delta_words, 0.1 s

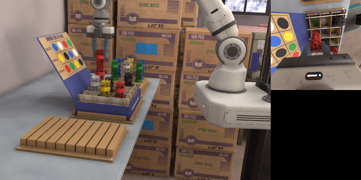R -145 220 1291, 0 100 0, 99 0 -17, 38. Base. Camera 447, 1 28 96, 100 -4 0

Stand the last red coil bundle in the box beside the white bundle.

R down 6 close 2 B500500500
